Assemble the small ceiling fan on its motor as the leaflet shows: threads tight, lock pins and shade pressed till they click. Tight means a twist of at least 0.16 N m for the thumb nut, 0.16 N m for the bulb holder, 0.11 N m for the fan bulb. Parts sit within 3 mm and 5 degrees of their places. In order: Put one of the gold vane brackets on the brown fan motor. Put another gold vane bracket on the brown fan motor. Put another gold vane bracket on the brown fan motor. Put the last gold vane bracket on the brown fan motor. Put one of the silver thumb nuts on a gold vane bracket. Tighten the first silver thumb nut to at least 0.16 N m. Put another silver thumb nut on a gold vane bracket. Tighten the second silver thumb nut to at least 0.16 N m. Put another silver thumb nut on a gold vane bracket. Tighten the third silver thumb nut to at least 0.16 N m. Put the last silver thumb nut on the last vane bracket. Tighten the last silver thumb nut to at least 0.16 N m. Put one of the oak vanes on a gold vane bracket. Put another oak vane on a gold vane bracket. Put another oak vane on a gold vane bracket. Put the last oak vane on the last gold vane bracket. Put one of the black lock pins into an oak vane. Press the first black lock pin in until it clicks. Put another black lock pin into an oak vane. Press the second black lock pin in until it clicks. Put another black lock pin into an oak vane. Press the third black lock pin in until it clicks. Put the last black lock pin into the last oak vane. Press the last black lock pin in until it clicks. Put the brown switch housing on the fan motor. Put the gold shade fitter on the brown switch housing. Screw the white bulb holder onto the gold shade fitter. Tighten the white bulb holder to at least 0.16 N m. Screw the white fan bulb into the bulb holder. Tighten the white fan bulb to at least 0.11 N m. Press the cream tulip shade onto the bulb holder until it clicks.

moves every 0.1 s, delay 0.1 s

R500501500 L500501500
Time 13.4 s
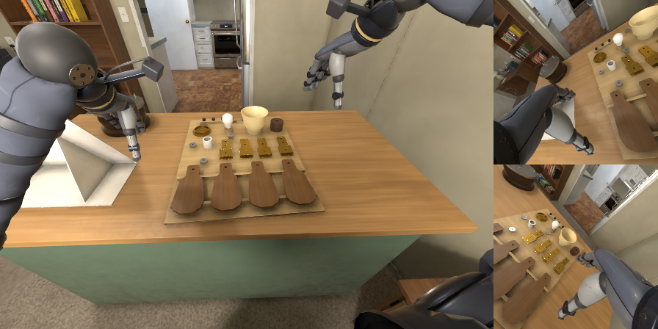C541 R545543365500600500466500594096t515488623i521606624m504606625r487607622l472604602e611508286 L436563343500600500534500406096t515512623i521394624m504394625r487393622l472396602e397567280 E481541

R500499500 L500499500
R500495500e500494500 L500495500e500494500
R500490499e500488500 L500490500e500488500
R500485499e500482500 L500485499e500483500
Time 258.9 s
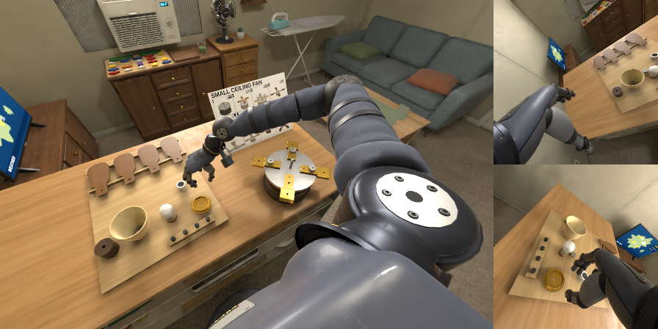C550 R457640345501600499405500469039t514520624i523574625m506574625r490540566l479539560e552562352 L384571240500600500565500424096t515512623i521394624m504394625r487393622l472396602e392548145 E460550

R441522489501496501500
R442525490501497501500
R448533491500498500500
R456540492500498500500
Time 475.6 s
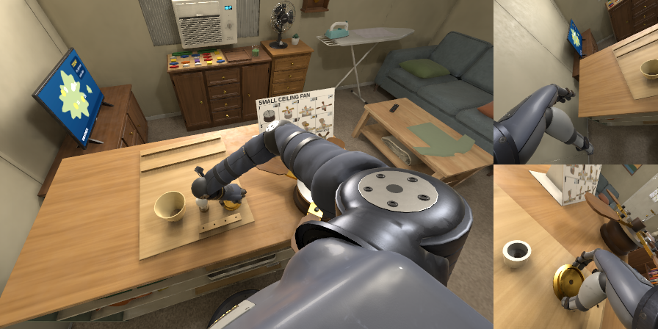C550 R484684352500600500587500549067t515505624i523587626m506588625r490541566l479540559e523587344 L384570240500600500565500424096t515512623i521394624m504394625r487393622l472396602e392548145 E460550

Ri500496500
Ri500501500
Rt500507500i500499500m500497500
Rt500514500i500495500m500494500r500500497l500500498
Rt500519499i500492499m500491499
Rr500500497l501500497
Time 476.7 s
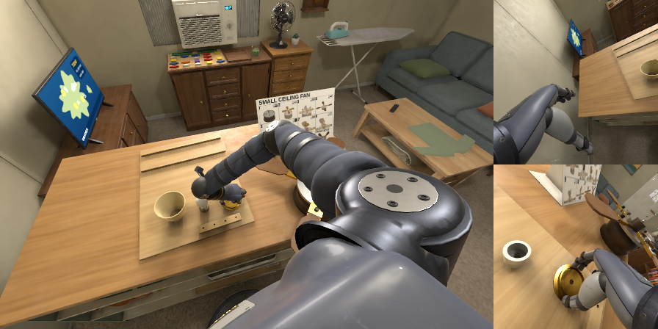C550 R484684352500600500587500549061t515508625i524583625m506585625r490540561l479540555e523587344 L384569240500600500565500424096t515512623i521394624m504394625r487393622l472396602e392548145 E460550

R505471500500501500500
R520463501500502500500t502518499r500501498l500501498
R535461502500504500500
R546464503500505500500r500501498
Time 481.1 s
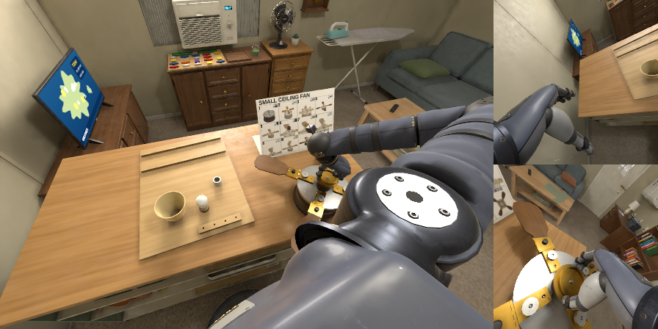C550 R578647358500600501599500516061t515508624i524583625m506584625r490543555l478542551e609554318 L384570240500600500565500424096t515512623i521394624m504394625r487393622l472396602e392547145 E460550

Rt500499500i500501500m500501500
Rt500498500i500502500m500502500
Rt500497500i500503500m500503500
Rt500496500i500504500m500505500
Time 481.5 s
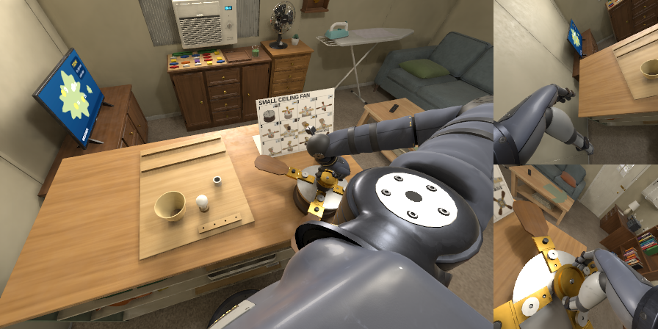C550 R579647358500600501599500516065t515506624i524585625m506586625r490543555l478542551e608554319 L384570240500600500565500424096t515512623i521394624m504394625r487393622l472396602e392547145 E460550

Rt500494500i500507500m500507500r500498504l501498504
Rt500496500r500499503l500499503
Rr500498507l501498506
Rm500500501r500499504
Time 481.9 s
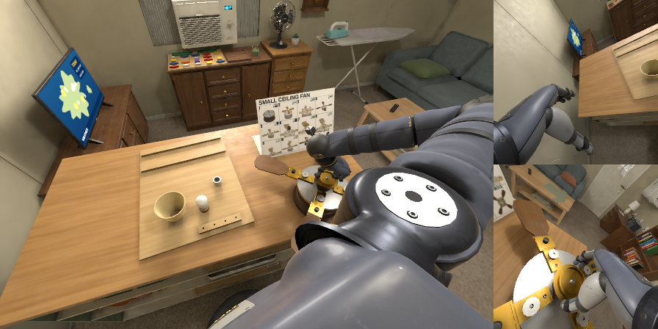C550 R578648358500600501599500516077t515500624i524592625m506593625r490541559l478541554e608554319 L384570240500600500565500424096t515512623i521394624m504394625r487393622l472396602e392547145 E460550

Rl500500502
Rr500500502l500500502
Rt500501500
Rr500500502l501499503
Rr500500502l501500501
R500498500t500506500i500495500m500496499r500500502l501500501
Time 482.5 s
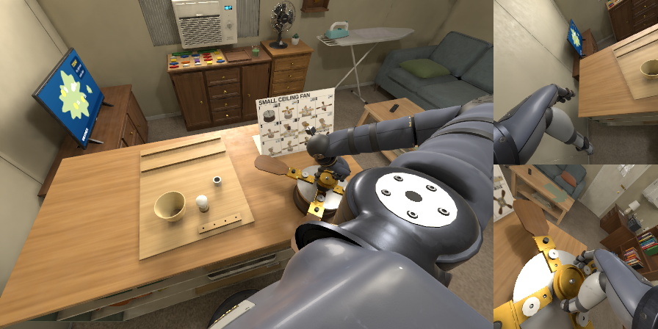C550 R578648358500600501599500516077t515501624i524593625m506593626r490540564l479539559e608554319 L384570240500600500565500424096t515512623i521394624m504394625r487393622l472396602e392547145 E460550

R498486501t500513500i500487500m500488499
R492475505m500488500
R475480515500498500500t500505500i500498500m500499500
R457491524499496500500t500509500i499497500m500497500r500500498l500500498
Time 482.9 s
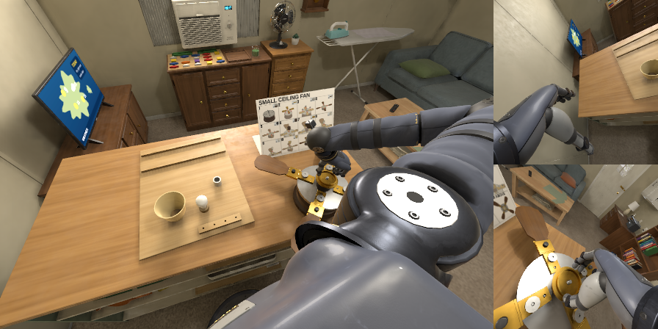C550 R576641359500600501599500516054t515512624i524581625m506582625r490540566l479539560e609553317 L384570240500600500565500424096t515512623i521394624m504394625r487393622l472396602e392547145 E460550

R446500526499495499500t500501500i500499500m500499500r501500500l500499500
R443505521500495499500t500506500i500494500m500494500r500500499l500500499
R441509509500495500500t500498500i500499500m500498500r500500501l500500501
R441511497500495501500e454506534
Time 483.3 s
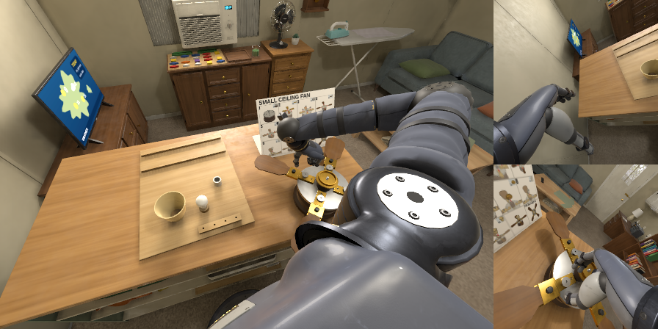C550 R553640368500600500597500523047t515517624i524579625m506579625r490540565l479539559e595556333 L384570240500600500565500424096t515512623i521394624m504394625r487393622l472396602e392547144 E460550

R442512492500495500500i500501500e450507531
R442512494500494500500e450509526
R442515500500494500500e448510522
R442515507500495501500e445510518
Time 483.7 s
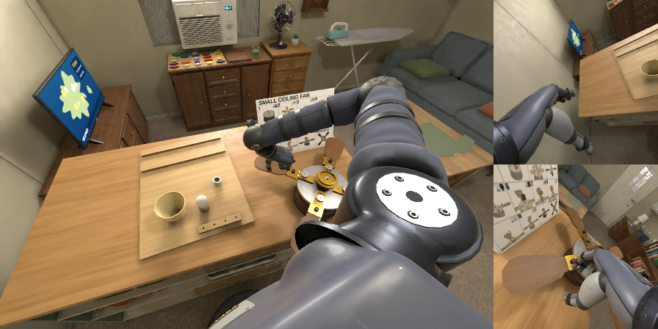C550 R527646367501600500595499532050t515514624i524579625m506579625r490540566l479539560e574560347 L384570240500600500565500424096t515512623i521394624m504394625r487393622l472396602e392547145 E460550

R442515510500495501500
R442516510500495500500
R442517509500494500500
R443517509500494501500
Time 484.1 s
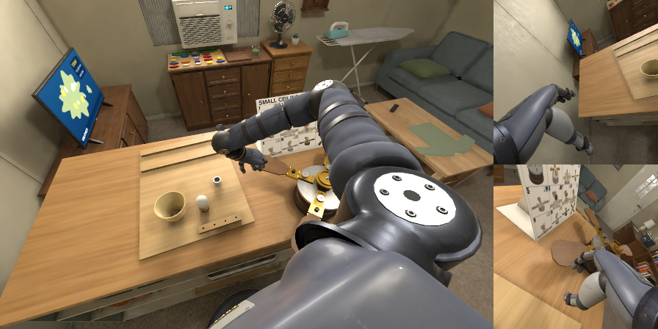C550 R502652370501600500592499538050t515514624i524579625m506579625r490540566l479539560e549565352 L384570240500600500565500424096t515512623i521394624m504394625r487393622l472396602e392547145 E460550

R444519509500495501500
R444521510501495500500
R446526510501495500500
R452530509501495501500
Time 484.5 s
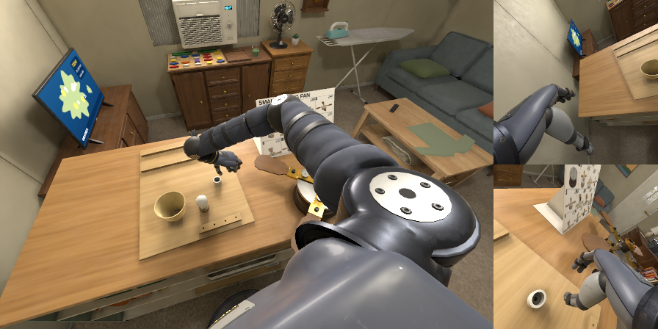C550 R477660374501600500589499546050t515514624i524579625m506579625r490540566l479539560e524572350 L384570240500600500565500424096t515512623i521394624m504394625r487393622l472396602e392547145 E460550

R471532505
R489531502
R500520501
R502507501
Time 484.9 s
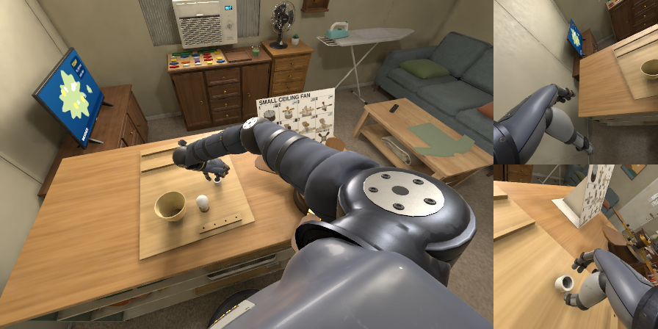C550 R466673376500600500587500548050t515514624i524579625m506579625r490540566l479539560e508582341 L384570240500600500565500424096t515512623i521394624m504394625r487393622l472396602e392547145 E460550

hold
hold
hold
R500509500
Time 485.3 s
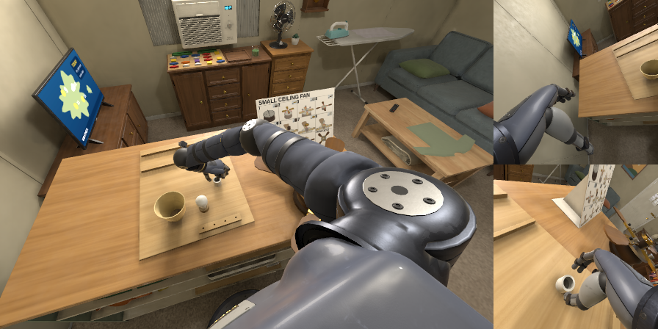C550 R466674376500600500587500549050t515514624i524579625m506579625r490540566l479539560e507583340 L384570240500600500565500424096t515512623i521394624m504394625r487393622l472396602e392547145 E460550

R500516500
R501519500
R500516501
R500510500
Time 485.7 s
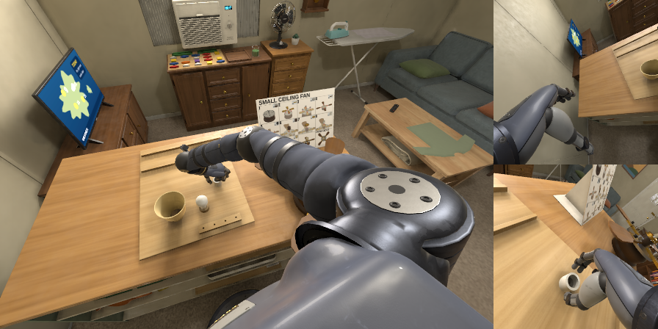C550 R467680376500600500588500548050t515514624i524579625m506579625r490540566l479539560e505587338 L384570240500600500565500424096t515512623i521394624m504394625r487393622l472396602e392547145 E460550

hold
hold
Rt500504500i500496500m500496500
Rt500505500i500495500m500495500
Rt500505500i500495500
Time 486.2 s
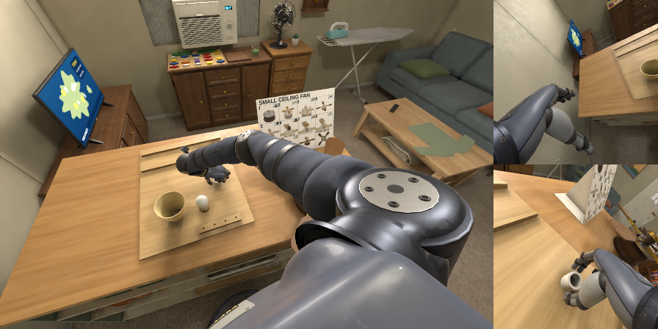C550 R466681376500600500587500549049t515515624i524579625m506579625r490540566l479539560e504588336 L384570240500600500565500424096t515512623i521394624m504394625r487393622l472396602e392547145 E460550

Rt500504500i500495500m500495500
Rt500504500i500495500m500496500
Ri500495500m500495500
Rt500504500i500495500m500496500
